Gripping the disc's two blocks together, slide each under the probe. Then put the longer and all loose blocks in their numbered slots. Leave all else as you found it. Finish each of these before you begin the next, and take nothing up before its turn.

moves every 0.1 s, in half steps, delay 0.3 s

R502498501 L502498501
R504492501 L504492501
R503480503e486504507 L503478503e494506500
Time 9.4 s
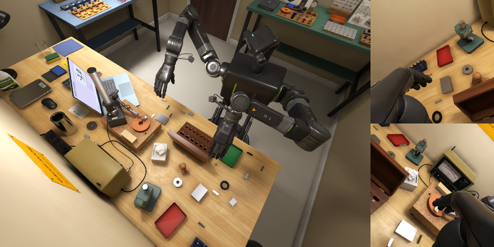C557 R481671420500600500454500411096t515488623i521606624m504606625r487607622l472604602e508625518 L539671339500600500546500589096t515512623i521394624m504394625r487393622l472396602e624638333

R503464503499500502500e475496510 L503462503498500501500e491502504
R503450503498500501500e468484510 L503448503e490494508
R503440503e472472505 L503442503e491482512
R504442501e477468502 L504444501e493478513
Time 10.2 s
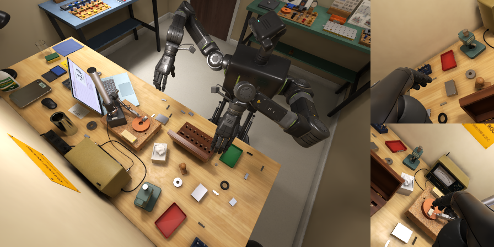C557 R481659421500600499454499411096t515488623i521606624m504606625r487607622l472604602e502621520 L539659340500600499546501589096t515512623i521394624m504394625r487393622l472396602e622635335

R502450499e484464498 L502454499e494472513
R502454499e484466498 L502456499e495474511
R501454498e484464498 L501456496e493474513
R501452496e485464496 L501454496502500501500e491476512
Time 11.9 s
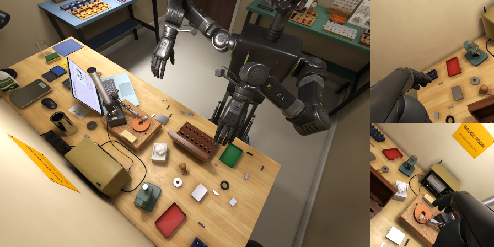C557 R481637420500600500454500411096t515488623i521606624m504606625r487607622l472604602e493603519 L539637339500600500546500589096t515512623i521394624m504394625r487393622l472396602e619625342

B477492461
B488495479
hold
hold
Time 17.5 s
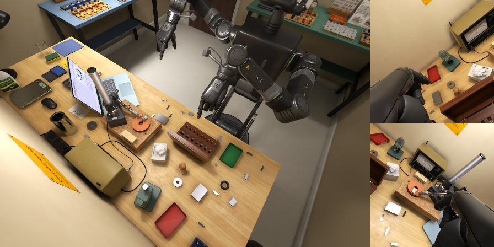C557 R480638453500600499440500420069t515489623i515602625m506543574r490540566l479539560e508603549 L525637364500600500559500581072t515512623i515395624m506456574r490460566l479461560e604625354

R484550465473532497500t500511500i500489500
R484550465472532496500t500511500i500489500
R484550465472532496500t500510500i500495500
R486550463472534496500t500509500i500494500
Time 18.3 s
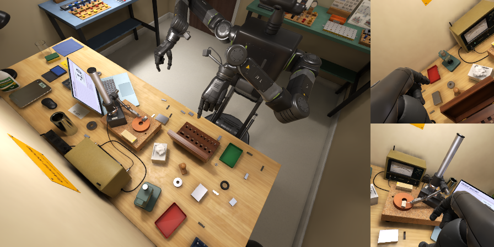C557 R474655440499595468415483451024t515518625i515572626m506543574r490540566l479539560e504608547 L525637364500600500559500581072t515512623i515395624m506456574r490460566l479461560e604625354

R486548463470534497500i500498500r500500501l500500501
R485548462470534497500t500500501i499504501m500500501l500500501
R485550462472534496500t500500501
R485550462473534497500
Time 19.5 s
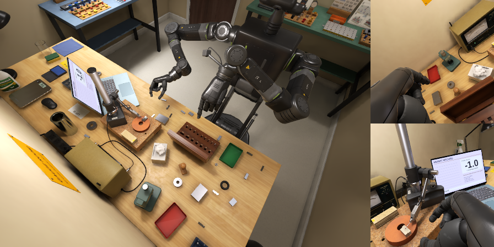C557 R463685417470566431405484526017t515524625i515569626m506544574r490540566l479539560e486651521 L525637364500600500559500581072t515512623i515395624m506456574r490460566l479461560e604625354

R479542458473532497500e524572434
R484534465478528496500e531568443
R491524474483522497500e528554457
R495514486489512498500e520534476
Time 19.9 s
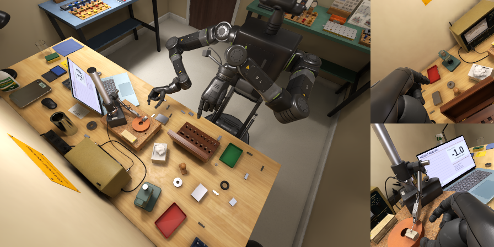C557 R459693410458555428411492545017t515524625i515569626m506544574r490540566l479539560e488667509 L525637364500600500559500581072t515512623i515395624m506456574r490460566l479461560e604625354

hold
hold
hold
hold
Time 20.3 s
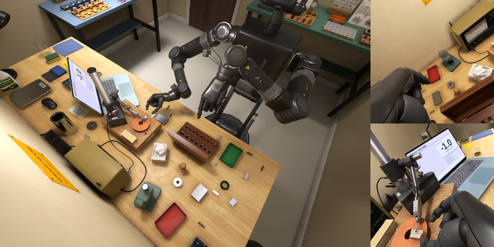C557 R455698404448547429419500559017t515524625i515569626m506544574r490540566l479539560e493678500 L525637364500600500559500581072t515512623i515395624m506456574r490460566l479461560e604625354

R504498499
hold
R504496499
R506494501500502500500
hold
R503496500
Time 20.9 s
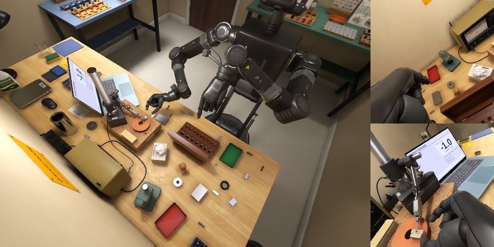C557 R456698404448547429419500559017t515524625i515569626m506544574r490540566l479539560e493678500 L525637364500600500559500581072t515512623i515395624m506456574r490460566l479461560e604625354

hold
hold
R496504495
R491514487e511514492
R485522479e521526485
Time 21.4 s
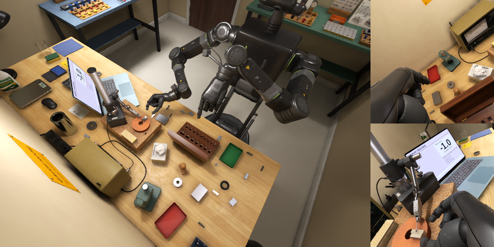C557 R456698404448547429420500559017t515524625i515569626m506544574r490540566l479539560e493678499 L525637364500600500559500581072t515512623i515395624m506456574r490460566l479461560e604625354

R482526476e526532481
R484522477e522528482
R487516482e517522485
R491510487
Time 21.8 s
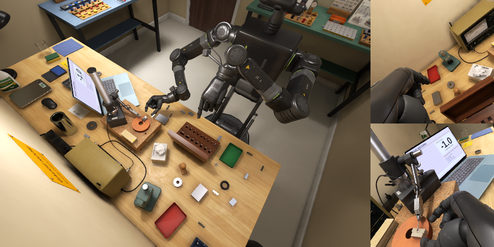C557 R454701401448547429420500559017t515524625i515569626m506544574r490540566l479539560e495681497 L525637364500600500559500581072t515512623i515395624m506456574r490460566l479461560e604625354

R493504487
R497500492
hold
R503498500
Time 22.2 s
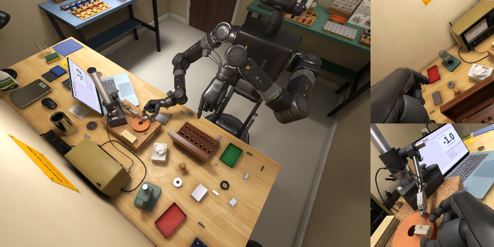C557 R450705398448547429420500559017t515524625i515569626m506544574r490540566l479539560e499685494 L525637364500600500559500581072t515512623i515395624m506456574r490460566l479461560e604625354

Rt500504500i500496500
Rt500506500i500494500
Rt500506500i500494500
Rt500505500i501494500
Rt500505500i501494500
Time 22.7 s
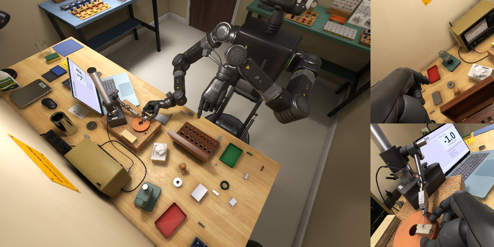C557 R450705397448547429420500560016t515525625i515569626m506544574r490540566l479539560e499686493 L525637364500600500559500581072t515512623i515395624m506456574r490460566l479461560e604625354

Rt500505500i501494500
Rt500504498i500495498
Rt500508497i501492497m500500498r500500498l500501498
Rt501512496i502488496m500500497r500500497l501500497
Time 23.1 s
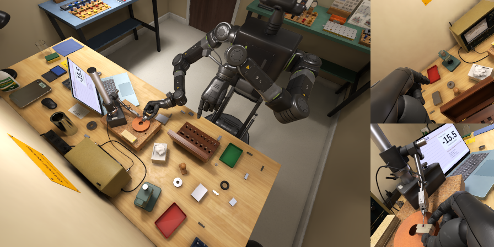C557 R450705397448547429420500560006t515531625i516562626m506543574r490540566l479539560e499686493 L525637364500600500559500581072t515512623i515395624m506456574r490460566l479461560e604625354

Ri502489496m500500497r500500497l501500497
Rt501512496i502488496m500500497r500500497l501501497
Ri501489496m500500497r500500497l501500498
Rm500500497r500500497l500500498
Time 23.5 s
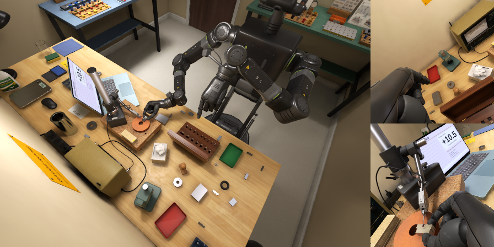C557 R450705397448547429420500560005t515532624i516560626m506544573r490540565l478539559e499686493 L525637364500600500559500581072t515512623i515395624m506456574r490460566l479461560e604625354

Rt501512497m500500497r500500497l500500498
Rm500500497l500500498
Rm500500497r500501497l500501498
Rm500500497l500501498
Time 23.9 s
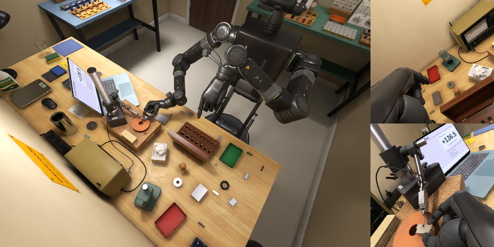C557 R450705397448547429420500560005t515532624i516560625m506544569r490540561l479540555e499686493 L525637364500600500559500581072t515512623i515395624m506456574r490460566l479461560e604625354

hold
Rm500501498r499501499l500501499
hold
Rr500502499
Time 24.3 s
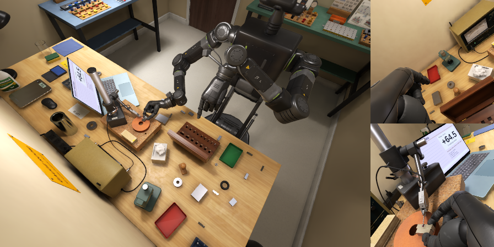C557 R450705397448547429420500559005t515532624i516560625m506544565r490541557l479541552e499686493 L525637364500600500559500581072t515512623i515395624m506456574r490460566l479461560e604625354

hold
hold
hold
Rr499501500
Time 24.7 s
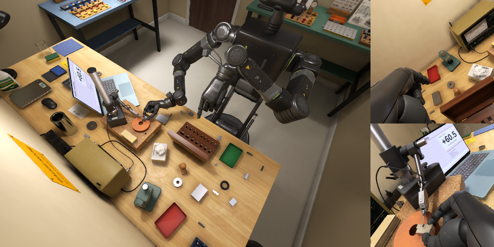C557 R450705397448547429420500559005t515532624i516560625m506545563r490541556l478542551e499686493 L525637364500600500559500581072t515512623i515395624m506456574r490460566l479461560e604625354

hold
hold
hold
hold
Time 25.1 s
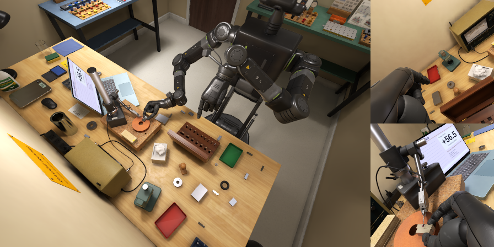C557 R450705397448547429420500559005t515532624i516560625m506545563r490543556l478542551e499686493 L525637364500600500559500581072t515512623i515395624m506456574r490460566l479461560e604625354

hold
hold
hold
hold
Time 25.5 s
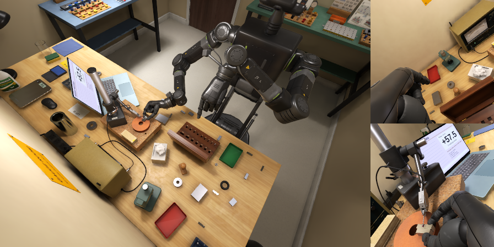C557 R450705397448547429420500560005t515532624i516560625m506545563r490543556l478542551e499686493 L525637364500600500559500581072t515512623i515395624m506456574r490460566l479461560e604625354

Rt502512496
hold
hold
Rt501512497
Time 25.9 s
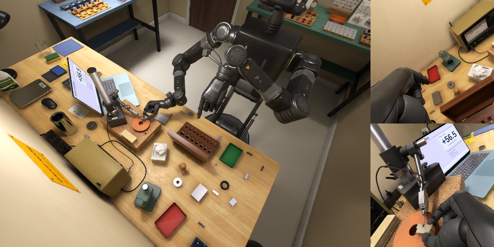C557 R450705397448547429420500559005t515532624i516560625m506545563r490543556l478542551e499686493 L525637364500600500559500581072t515512623i515395624m506456574r490460566l479461560e604625354

hold
hold
hold
hold
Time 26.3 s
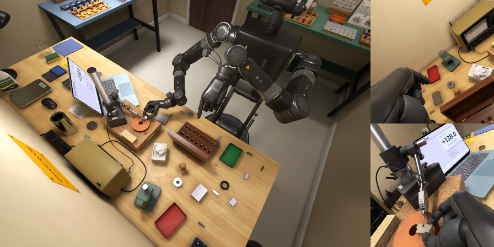C557 R450705397448547429420500560005t516532624i515560625m506545563r490543556l478542551e499686493 L525637364500600500559500581072t515512623i515395624m506456574r490460566l479461560e604625354

hold
hold
hold
hold
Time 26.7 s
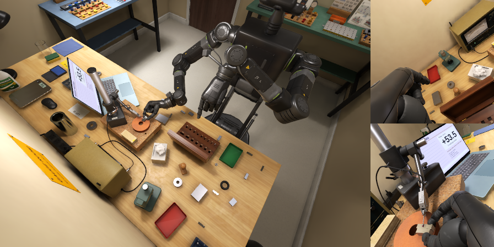C557 R450705397448547429420500560005t515532624i516560625m506545563r490543556l478542551e499686493 L525637364500600500559500581072t515512623i515395624m506456574r490460566l479461560e604625354

hold
hold
hold
hold
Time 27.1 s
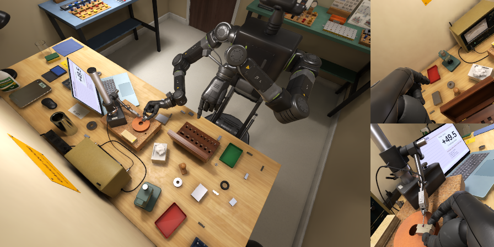C557 R450705397448547429420500560005t515532624i516560625m506545563r490543556l478542551e499686493 L525637364500600500559500581072t515512623i515395624m506456574r490460566l479461560e604625354

hold
hold
hold
hold
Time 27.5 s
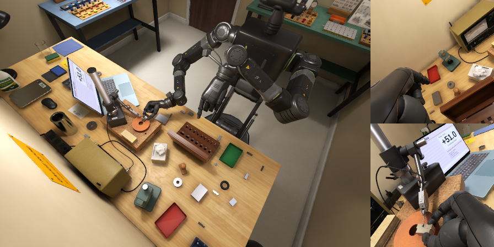C557 R450705397448547429420500560005t515532624i516560625m506545563r490543556l478542551e499686493 L525637364500600500559500581072t515512623i515395624m506456574r490460566l479461560e604625354

hold
hold
hold
hold
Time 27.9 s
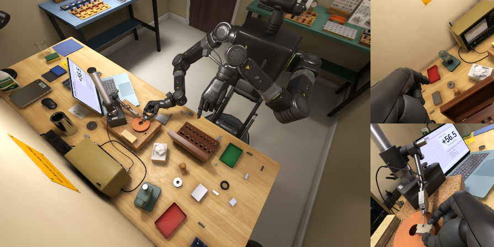C557 R450705397448547429420500560005t515532624i516560625m506545563r490543556l478542551e499686493 L525637364500600500559500581072t515512623i515395624m506456574r490460566l479461560e604625354

R501496502
R500498503
R498498504
R498498504
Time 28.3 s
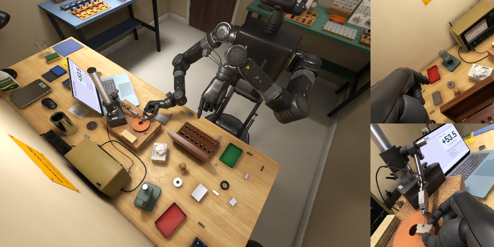C557 R450705397448547429420500560005t515532624i516560625m506545563r490543556l478542551e499686493 L525637364500600500559500581072t515512623i515395624m506456574r490460566l479461560e604625354

R496496505
R496498505
R496498505
hold
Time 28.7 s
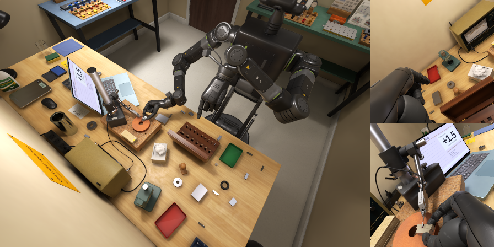C557 R449706397448547429420500559005t515532624i516560625m506545563r490543556l478542551e499685493 L525637364500600500559500581072t515512623i515395624m506456574r490460566l479461560e604625354

hold
hold
hold
hold
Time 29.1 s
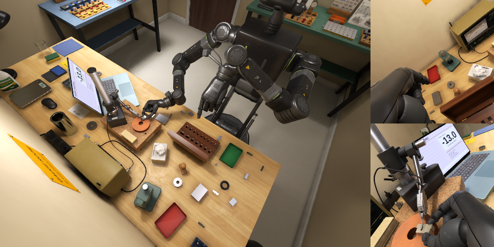C557 R448706398448547429420500559005t516532624i516560625m506545563r490543556l478542551e498685494 L525637364500600500559500581072t515512623i515395624m506456574r490460566l479461560e604625354

hold
hold
hold
hold
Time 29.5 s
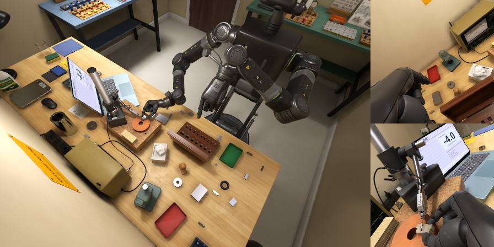C557 R448706398448547429420500559005t516532624i516560625m506545563r490543556l478542551e498685494 L525637364500600500559500581072t515512623i515395624m506456574r490460566l479461560e604625354

hold
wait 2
R504496499
R506496498
R508496497
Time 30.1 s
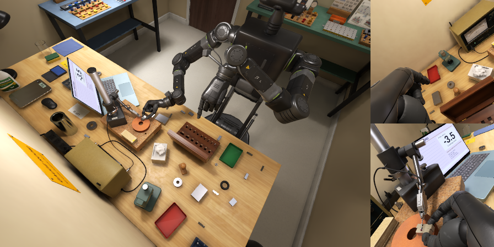C557 R448706398448547429420500559005t516532624i516560625m506545563r490543556l478542551e498685494 L525637364500600500559500581072t515512623i515395624m506456574r490460566l479461560e604625354

R509498496
R509498496
R506496495
R505496496
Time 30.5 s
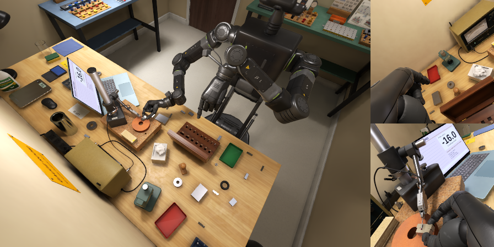C557 R448706398448547429420500560005t516532624i516560625m506545563r490543556l478542551e499685494 L525637364500600500559500581072t515512623i515395624m506456574r490460566l479461560e604625354

hold
R504498499
hold
hold
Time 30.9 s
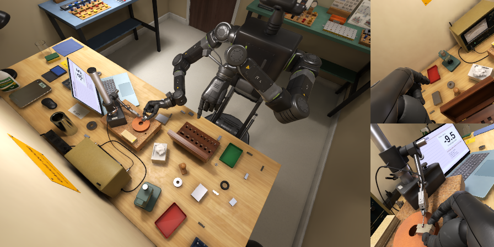C557 R450705397448547429420500560005t515533624i515560625m506545563r490543556l478542551e499686493 L525637364500600500559500581072t515512623i515395624m506456574r490460566l479461560e604625354

hold
hold
hold
Rt501509497i502491497
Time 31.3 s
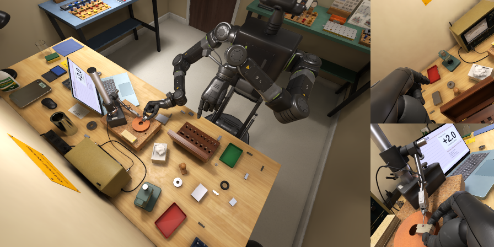C557 R450706397448547429420500560005t515533624i515560625m506545563r490543556l478542551e499686493 L525637364500600500559500581072t515512623i515395624m506456574r490460566l479461560e604625354

Rt500503499i500497499
Rt500499500i500501500
Rt500499500
Rt500498500i500502500
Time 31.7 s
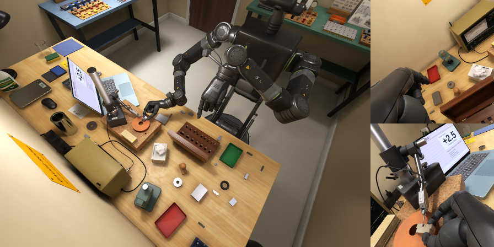C557 R450706397448547429420500560005t516533624i515560625m506545563r490543556l478542551e499686493 L525637364500600500559500581072t515512623i515395624m506456574r490460566l479461560e604625354

Rt500498500i500502500
Rt500496500i500504500
Rt500496500
hold
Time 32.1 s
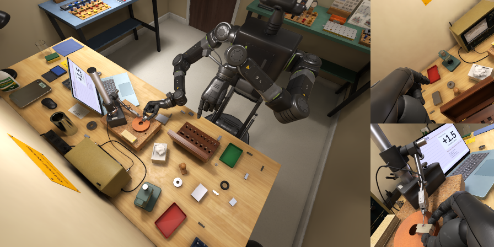C557 R450706397448547429420500560008t516531624i516562626m506545563r490543556l478542551e499686493 L525637364500600500559500581072t515512623i515395624m506456574r490460566l479461560e604625354

Rt500499500
R504496502
R507494507501498502500
R511494512t499503500i499497500m500499512r500497510l501497508
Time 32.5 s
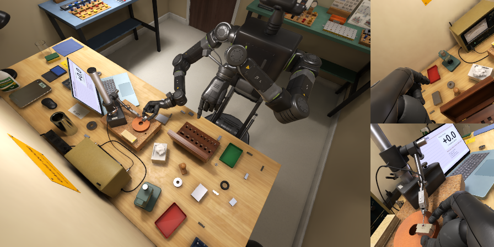C557 R450706397448547429420500559013t516527624i516566626m506545563r490543556l478542551e499686493 L525637364500600500559500581072t515512623i515395624m506456574r490460566l479461560e604625354

R513492518498498501500t499505500i500495500
R512492521498498501500t499505500i500495500
R508492519t500504499i500495499m500500502
R505494514t500501500i500499500
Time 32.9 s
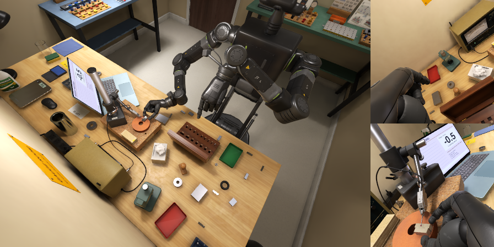C557 R451705398448547429419500559011t515528624i515565626m507543570r490541562l479539556e499686494 L525637364500600500559500581072t515512623i515395624m506456574r490460566l479461560e604625354

Rt500501500
R502498503
hold
hold
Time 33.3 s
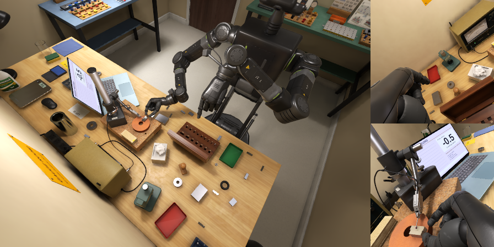C557 R452704401448546428419500558005t515532624i515561625m507543574r490540566l479539559e499685498 L525637364500600500559500581072t515512623i515395624m506456574r490460566l479461560e604625354

R499498498
R495500494
R493502490
R493502487
R495500489
R496498491
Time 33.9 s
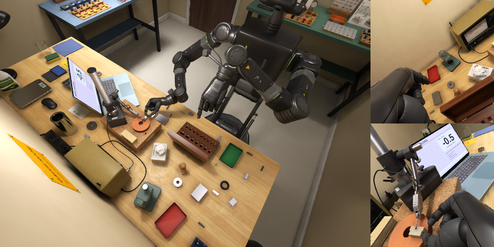C557 R451705401448546428419500558005t515533624i515561626m507543574r490540566l479539559e499685498 L525637364500600500559500581072t515512623i515395624m506456574r490460566l479461560e604625354

R497498492e496496491
R497498492e496494491
hold
hold
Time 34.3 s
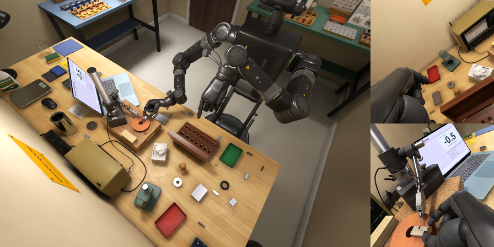C557 R450705399448547428419500558005t515533624i515561626m507543574r490540566l479539559e499686496 L525637364500600500559500581072t515512623i515395624m506456574r490460566l479461560e604625354

hold
Rt500504500i501494500
hold
Rt500504500i501494500
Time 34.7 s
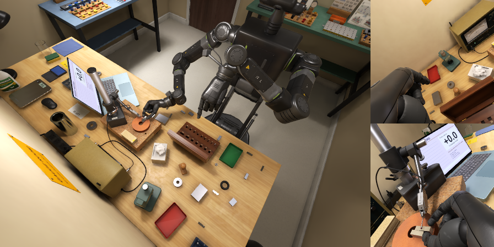C557 R449705398448546428419500558004t515533624i515561626m507543574r490540566l479539559e499685495 L525637364500600500559500581072t515512623i515395624m506456574r490460566l479461560e604625354

Rt499500500
Rt500505499i501494498m500500499r500500499
Rt500509497i501490496m500500497r500500497l500501498
Rt501512495i502489495l501500497
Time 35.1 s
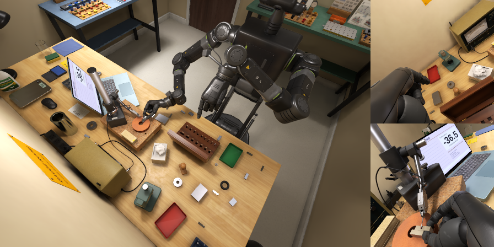C557 R449706398448547428419500558000t516535624i516557626m507543574r490540566l479539559e499685495 L525637364500600500559500581072t515512623i515395624m506456574r490460566l479461560e604625354

Rt500509497i501493497m500500497r500500497l501501497
R505498504t500505499i500497499m500500497r500500497l501501498
R509496509t500505499m500500497l500501498
R515496517i501496499m500500497r500501498
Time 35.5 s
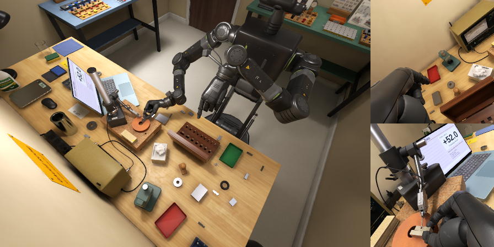C557 R449706398448547428419500558000t515535625i516555625m507543572r490540564l479539558e499685495 L525637364500600500559500581072t515512623i515395624m506456574r490460566l479461560e604625354

R515496521i501495498r500501498l500501499
R518490524e512512523
R519478526e514512522
R520470525
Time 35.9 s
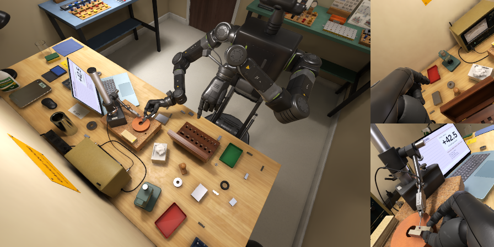C557 R450705399448547428419500558000t515536624i516556626m507544568r490541561l479540555e499685496 L525637364500600500559500581072t515512623i515395624m506456574r490460566l479461560e604625354

R518464522500500500500
R513472515
hold
hold
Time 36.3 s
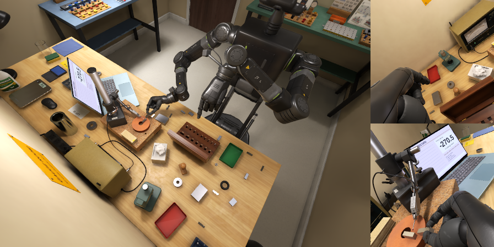C557 R454702404449547428419500558000t515536624i516556625m507544567r490541559l479541554e501686501 L525637364500600500559500581072t515512623i515395624m506456574r490460566l479461560e604625354

hold
R503496500
R504496499
R507500493
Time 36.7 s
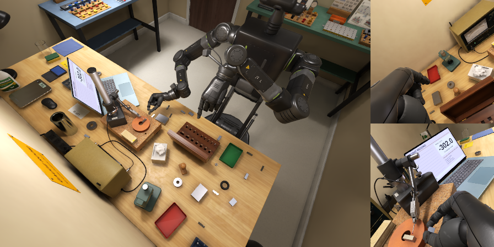C557 R455699406449547428419500558000t515536624i516556625m507544567r490541559l479541554e500685503 L525637364500600500559500581072t515512623i515395624m506456574r490460566l479461560e604625354

R512504482
R514510472
R518510470
R517512468
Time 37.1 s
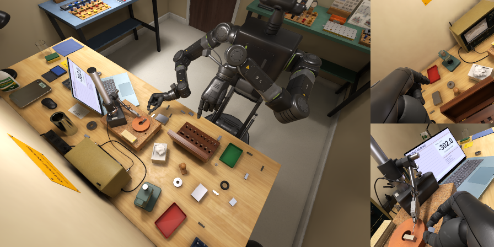C557 R455699405449547428419500558000t515536624i516556625m507544567r490541559l479541554e500686502 L525637364500600500559500581072t515512623i515395624m506456574r490460566l479461560e604625354

R518510470
R517512473t502505498e508510470
R518510477e505506476
R513510488
